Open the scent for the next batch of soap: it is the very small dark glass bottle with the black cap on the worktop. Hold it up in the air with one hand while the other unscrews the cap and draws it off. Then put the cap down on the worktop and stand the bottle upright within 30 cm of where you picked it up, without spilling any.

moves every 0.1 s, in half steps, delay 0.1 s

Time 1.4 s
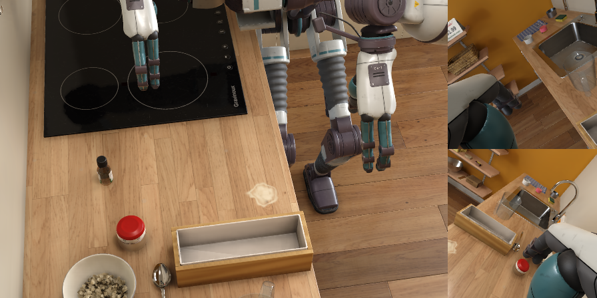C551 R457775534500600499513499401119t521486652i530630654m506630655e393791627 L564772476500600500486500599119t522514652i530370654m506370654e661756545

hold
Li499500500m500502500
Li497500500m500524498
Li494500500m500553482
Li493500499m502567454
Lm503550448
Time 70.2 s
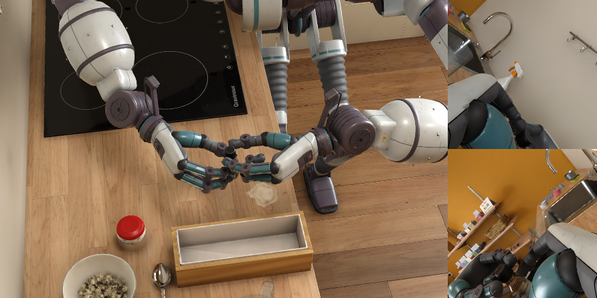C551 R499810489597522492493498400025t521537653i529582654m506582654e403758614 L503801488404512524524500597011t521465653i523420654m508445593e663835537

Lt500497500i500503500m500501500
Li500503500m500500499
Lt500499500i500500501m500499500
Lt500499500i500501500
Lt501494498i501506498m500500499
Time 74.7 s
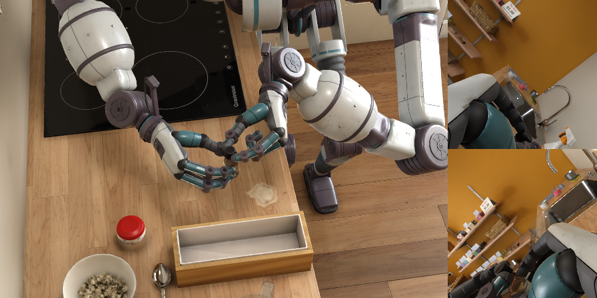C551 R499810489597522492493498400024t523536653i529581654m506580653e403758614 L503801490420512441440500580005t522459652i523422655m509445579e620863538

Rt503528491i501481494m500491497 Lt504475492i505530488
Rt503524493i501484495m501492497 Lt504478493i505527490
Rt502522493i500485495m501493497 Lt503480494i504524491
Rt502521494i499487496 Lt503481494i504522492
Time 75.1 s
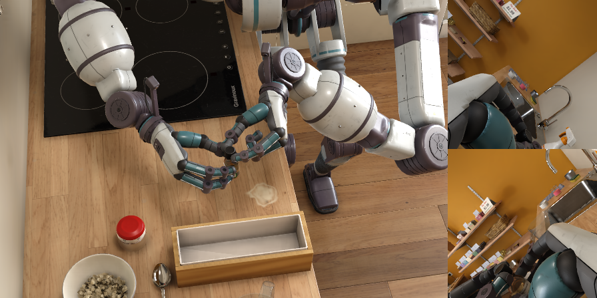C551 R499810489597522492493498400025t523535653i531581654m506580654e403758614 L503801490420512441440500580005t522460652i524423655m509445579e620864538

Rt502519494i499488496m500494497 Lt503482495i503521493
Rt502518495m500494498 Lt503483495i503520493
Rt502520494 Lt503487497i503516495
Rt502522494i500487496m500493498 Lt501495499i501506499
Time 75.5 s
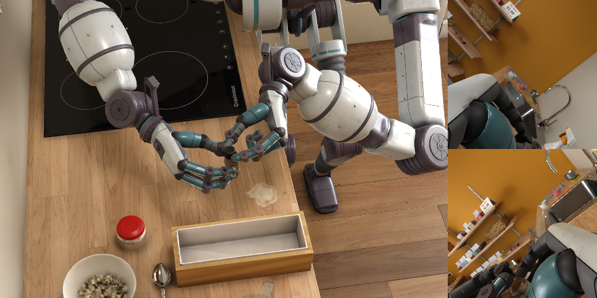C551 R499810489597522492493498400025t523535653i530581654m506581653e403758613 L503801490420512441440500580006t522460653i523423655m509445579e620864538

Lt500500499i500499500
Ri500486496 Lt500500499
Li500499500
Lt500501500
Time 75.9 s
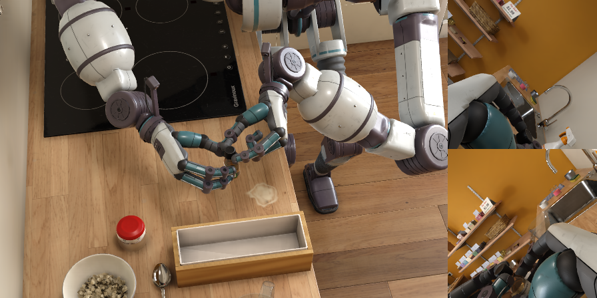C551 R499810489597522492493498400025t522535653i530581654m505581654e403758613 L503801490420512441440500580009t522462652i524420655m509445579e620864538

Lt500502500i499498499
Lt500507500i499494499m500501503
Lt500511501i498489499m500500507
Lt500510501m500500507
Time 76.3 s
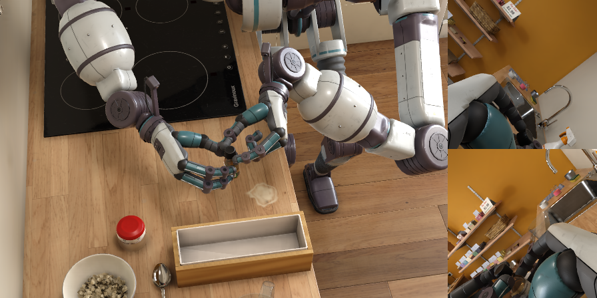C551 R499810489597522492493498400025t522536653i530581654m505581654e403758614 L503801490421513441440500580017t522468653i523415654m509445582e620864538

Li499495500m500500508
Lm500500507
Lm500501506
L503496499507506492500m500500503
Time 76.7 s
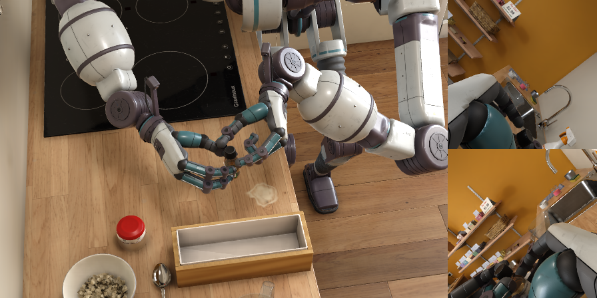C551 R499810489597522492493498400025t522536653i530581654m505581654e403758614 L503801490421513441440500580026t522474653i522409654m509446590e620864538

L506492500516514480500m500500502e517462483
L509486499519518473500e522448476
L509486499517518472500e520444475
Re497504501 L507486498517518472500e517444478
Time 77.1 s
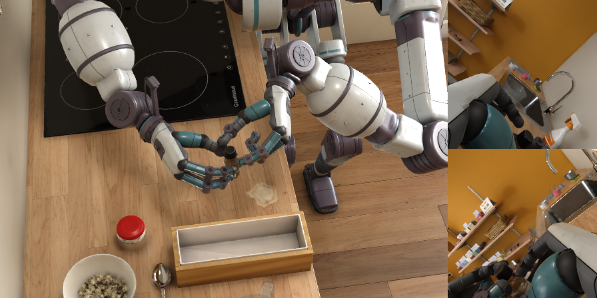C551 R499810489597522492493498400025t522536653i530581654m505581654e403758614 L504800490418532452449500586026t522474653i522409654m509446593e623855534

L505486498516518470500e515440478
L503484497516520470500e524422475
L504486495514520469500e533402474
L504484495514518469500e539390476
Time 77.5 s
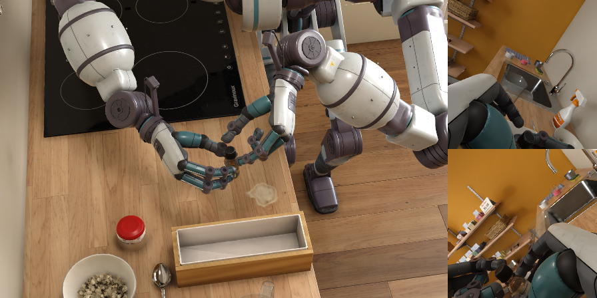C551 R499810489597521492493498400025t522536653i530581654m505581654e403759614 L505799490421551466460500592026t522474653i522409654m509446593e626844530

L502484494512518468500e535390481
Rt501522494 L498484493511518470500e516404487
L496488492510518467500e508408490
L492490493510518467500e505404493
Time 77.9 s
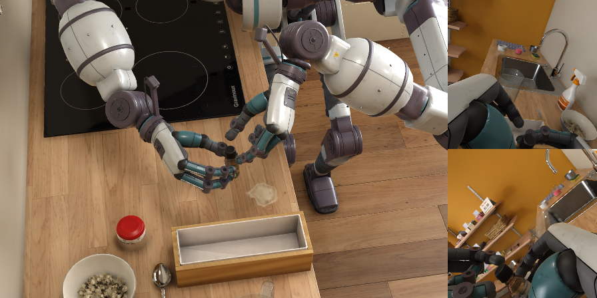C551 R499810489597522492493498400025t522536653i530581654m505581654e403759614 L505797490434573482474500597026t522474653i522409654m509446593e632818526

L492490493507518469500e495412496
L491490495507518469500e488430498
L491492495505520468500e479442499
L489494494504518467500e476428502
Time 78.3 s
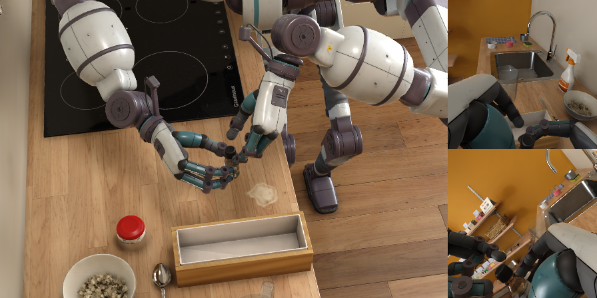C551 R499810489597522492493498400025t522536653i530581654m505581654e403759614 L504795489449585493485500599026t522474653i522409654m509446593e631805525

L489494496504518467500e481418506
L488494498501518468500e474420507
L488494498499518468500
L488496498499518468500
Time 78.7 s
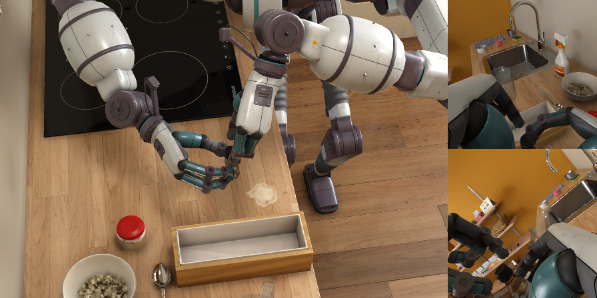C551 R499810489597522492493498400025t522536653i530581654m505581654e403759614 L502795488470595500499500600026t522474653i522409654m509446593e626789526

L487498500499518468500e466442511
L487498500497518467500e468422518
L489496502497520469500e475418523
L491496501496544482500e517430523
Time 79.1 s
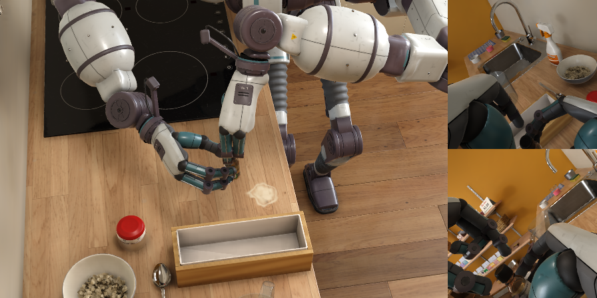C551 R499810489597522492493498400025t522536653i530581654m505581654e403759614 L501795488494600501513500599026t522474653i522409654m509446593e618776529

L498498499498574495500e552474511
L505500498499590502500
R503500497 L505502498501594503500e542562484
L501502496501594503500
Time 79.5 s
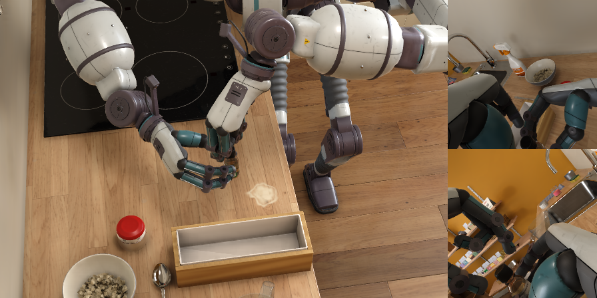C551 R499810489597522492492498400025t522536653i530581654m505581654e403759614 L501795488501600500568499574026t522474653i522409654m509446593e625773530

L498498499500594504500
L498500499501592503500
Re498500499 L501500498501588503500e464544489
L501502498503560503500
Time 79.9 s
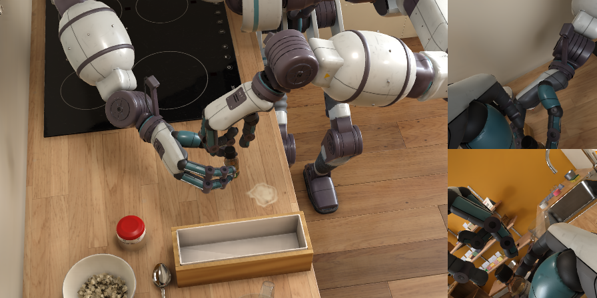C551 R499810489597522492492498400025t522536653i530581654m505581654e403759614 L500794488501600499597499524026t522474653i522409654m509446593e624784527

Le490502498
L499502502502504501500
R501498503 L501498503500500500500
hold
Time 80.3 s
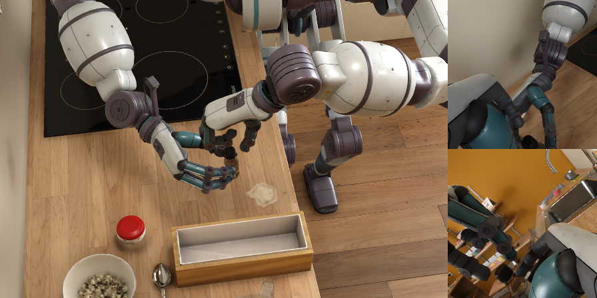C551 R499810489597522492493498400025t522536653i530581654m505581654e403759614 L500794488500600500600500505026t522474653i522409654m509446593e621786526

hold
L501508498t499497500i500502500
Rt501522493m501493498 L502516501t500495500i501504500
L502518501t500495500
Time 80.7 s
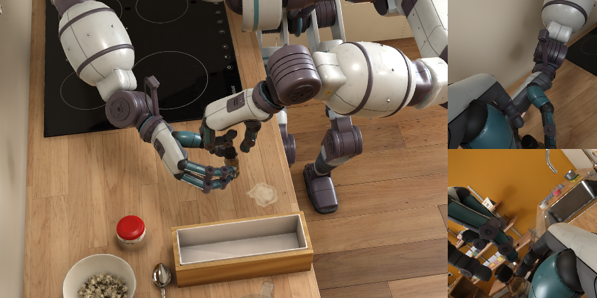C551 R499810489597522492493498400025t522536653i530581654m505581654e403759614 L501796488500600500600500505023t521472653i522411654m509446593e621787526

L503516499t500495500i500504500
L503510499t500496500i500504500
Lt500496500
Lt500496500i501504500
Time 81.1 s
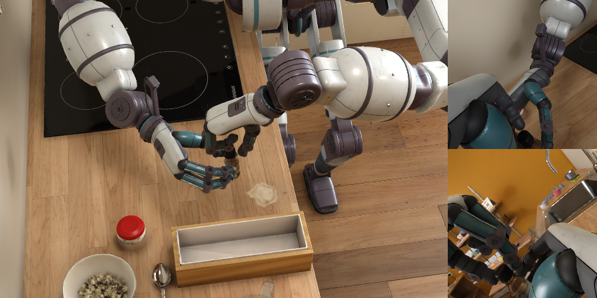C551 R499810489597522492493498400025t521536653i530581654m506582654e403759614 L501798488500600500600500505016t522467653i523415655m509446593e622788526

Lt500496500i501504500
Lt499496500i500504500
Lt500496500i500504500
Lt500496500i500504500
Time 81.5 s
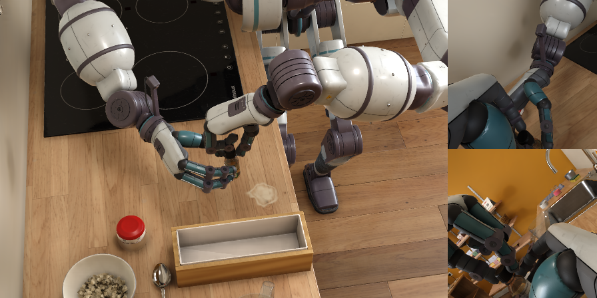C551 R499810489597522492493498400025t521536653i530581654m506582654e403759614 L501798488500600500600500505009t521463653i523419655m509446593e622788526

Lt500500499i500504500
Lt500497499i500502499
Lt500491498i501507498m500500497
L500500500500494500500t501484496i502512496m500501496
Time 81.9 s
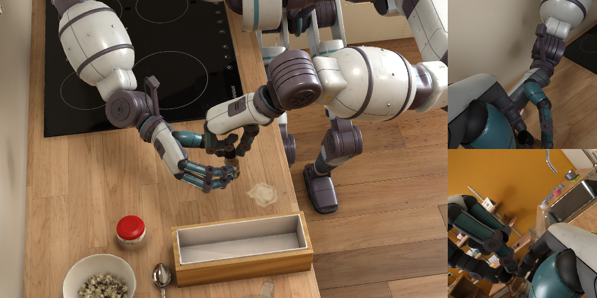C551 R499810489597522492493498400025t521536653i530581654m506582654e403759614 L501798488500600500600500505008t521462653i523421655m509446593e622788526

Re501500498 L500500500501464498500i502513496e529462509
L500500500501430498500t501485496i502514496m500500496
L501498503500412500500t502486496m500500496
L500498504497410501500t503485496m500500496e523422524
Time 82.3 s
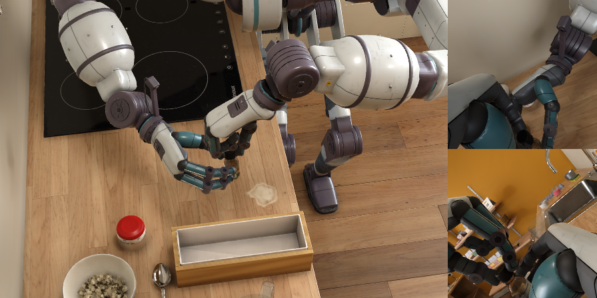C551 R499810489597522492493498400025t521536653i530581654m506582654e403758614 L501798488501600501592499538005t520460653i524422654m509446588e626782528

L499500502498410499500m500500496
L498502499498406499500
L498502499498404499500m500500496e454422526
L500500500498400499500
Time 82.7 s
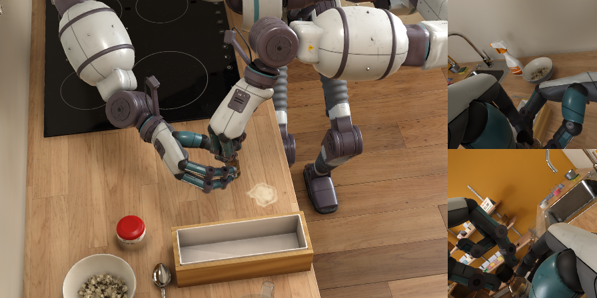C551 R499810489597522492493498400025t521536653i530582654m506582655e403758613 L501798488500600501541500591005t520460653i524423654m509446583e624762534

R498498499500500500500 L499500502501396498500i502512497m500500497
R498500499 L497502501501396498500e395450525
L497502501500396496500t504484496m500499498e386450532
L497500501500394496500e379462534
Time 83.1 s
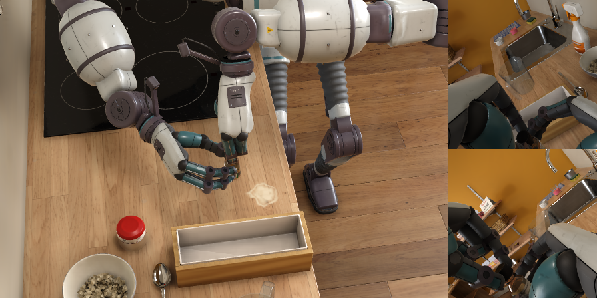C551 R499810489597522493493499400025t522536653i530582654m506582655e403758613 L501798488498600501476499597005t520460653i524423654m509446580e611753538

L497500503500406496500t503490497i501508498
L497502503501446496500t501498499i500502499m500500501
Lt500501500i500499500m500501501
R504498500
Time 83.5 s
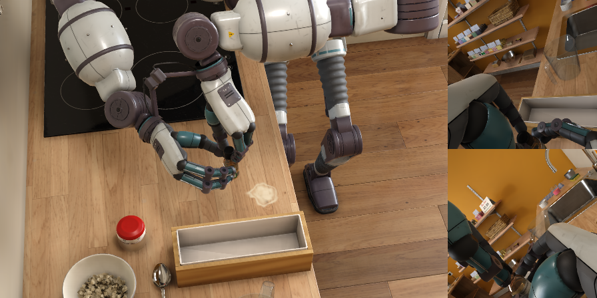C551 R498810489597521493493499400025t522536653i530582654m506582654e404758613 L501798488500600500431500572007t520462653i524423654m509445579e592749542

L501500503500500500500t501500500i500498500
Lt501500500
R497500501 Lt500503499i499496500
Lt501507499i499493500m500500505
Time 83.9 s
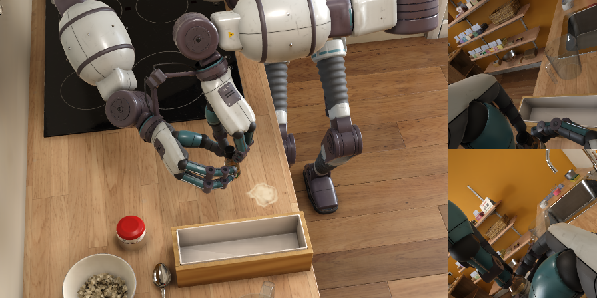C551 R499810489597522493493498400025t522537653i530582654m506582655e403758613 L501798489500600500431500572009t520463654i524421654m509446580e591749543

Lt502507499m500500507
L500500500t501504500i499497500m500501509
R500500500 L500500500500512500500i500500501m500500508
L500500500500550500500t500499501e553492494
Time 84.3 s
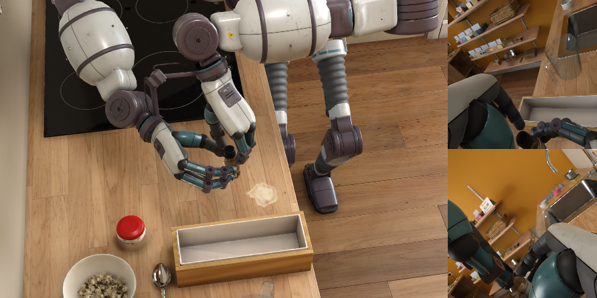C551 R499810489597522493493498400025t522536653i530582654m506582655e403758614 L501798489500600500431500572019t521470653i523414654m509447588e591749543

L503500499502584501500
L504498500501600503500m499499502e612512480
L504498500499604502500
L502498501499604502500e608546474
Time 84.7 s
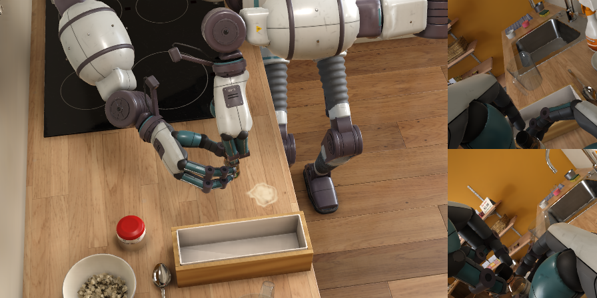C551 R499810489597522492493498400025t522536653i530582654m506582655e403758614 L501798489501600500493500600018t521469654i523415655m508446593e612751538

L501500498501604503500e597558474
L501500498501600503500
L501500498500596504500
L501500498500592504500e540586472
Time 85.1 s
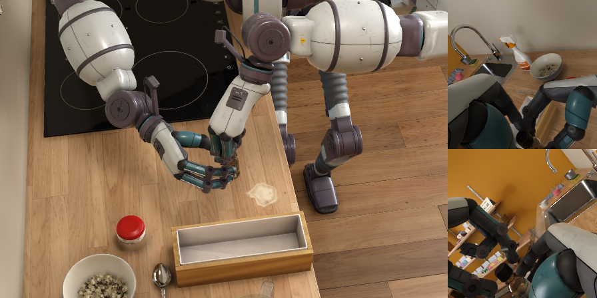C551 R499810489597522492493498400025t522536653i530582654m506582655e403758614 L501798489501600499561500579018t521469654i523415655m508446593e627765533

L501500498501590503500
L499500497502590501500e496578477
L499502497504590501500
L499500497503576503500t500496500i500504500
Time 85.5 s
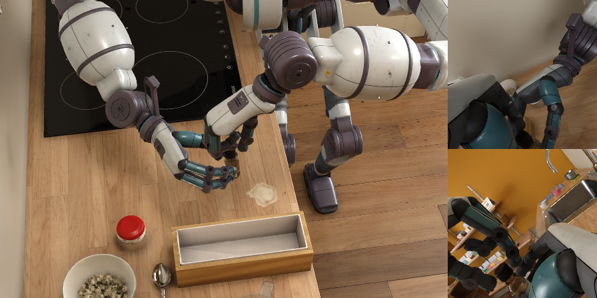C551 R499810489597522492493498400025t522536653i530582654m506582655e403758614 L501798488501600499597499526018t521469654i523415655m508446593e627780528

Rt503521494i499485495m501492497 L498502499501544503500t500494500i500506500
L500500500500518500500i500506500
Lt500494500i500506500
Re502500501 L499498502503484499500t500495500i501506500e514472507
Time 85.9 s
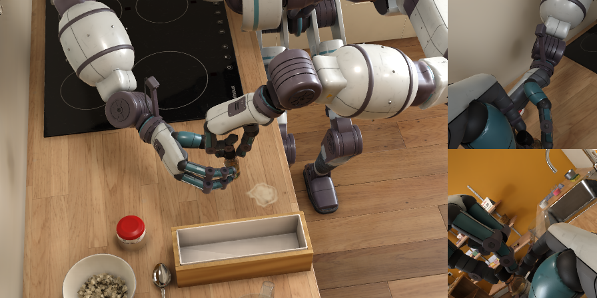C551 R499810489597522492493498400025t522536653i530581654m507581654e403758613 L501798488500600500600500505009t521463654i523421655m508446593e623785527

L500500500503450499500t500498500i500502500e535444515
L503500499500424500500t501495498i501507498m500500499
L504498501498414499500t502489496i502512496m501500496e533420527
L501500503498412499500t503484495i503516495
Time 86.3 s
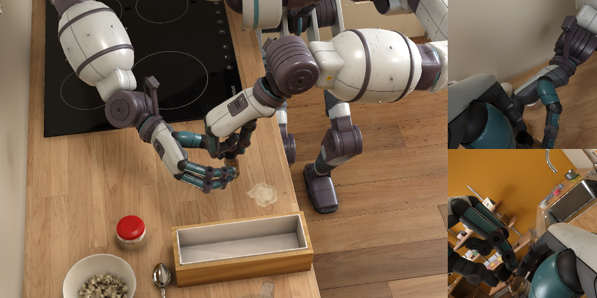C551 R499810489597522493493498400025t522536653i530581654m507581654e403758613 L501798488500600501591499542007t521462654i523423655m508446593e628776529

L499500502498410499500i502515495m500500496e492410533
L500500500500408500500m500500496e469426527
L500500500498404499500m500500496
L499498502498398499500t502484496m500500496
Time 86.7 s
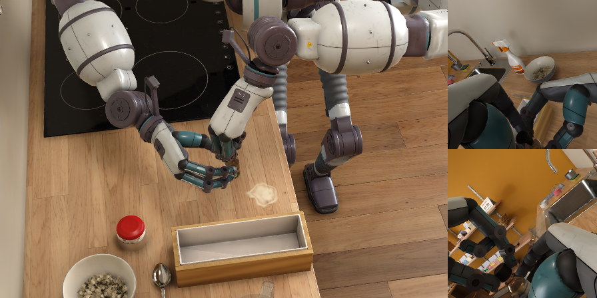C551 R499810489597522493493498400025t522536653i530581654m507581654e403758613 L501798488500600501546499589006t521462653i524424655m509445587e627759535

L499498502499394497500
L497500501499394497500m500500496e391450528
L497500501499394497500
L497500501500394496500e377482527
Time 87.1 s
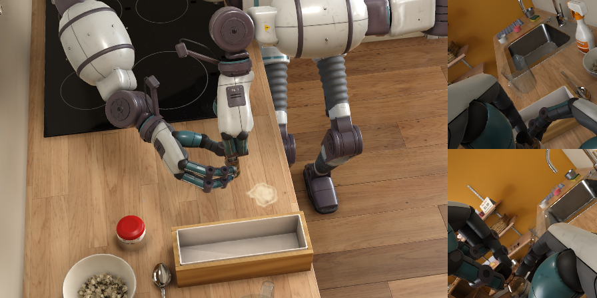C551 R499810489597522493493498400025t523536653i530581654m507581654e403758613 L501797488498600501464499593006t520462653i524424655m509445582e604747541

L499498502500414496500t503483495m500499497
L500492500500454496500
L502484501499484497500
L502476501
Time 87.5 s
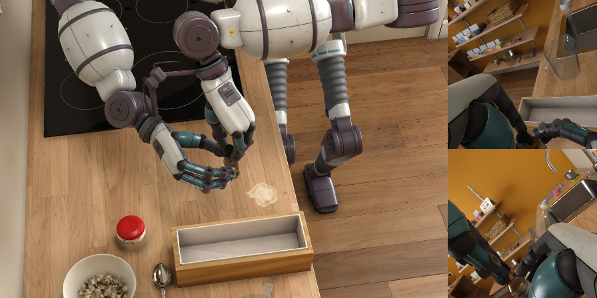C551 R498810489597521493493498400025t522536653i530581654m507581654e403758614 L501796488499600500431499572007t521461653i524424655m509444579e592747544

L500470500
L500468500
L500468500
L500468500e495482513
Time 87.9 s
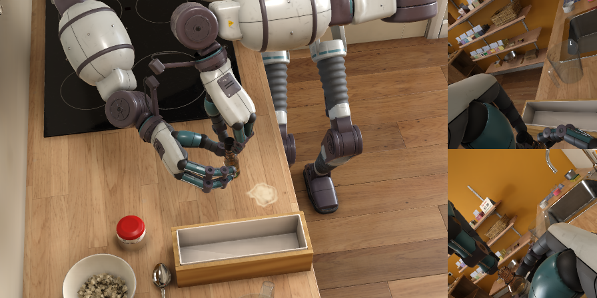C551 R499810489597522492493498400025t522536653i530581654m507581654e403758614 L501789489500600500430500572007t521461653i524424655m509444579e590744546

L500476500
L500488500
L500498500
hold
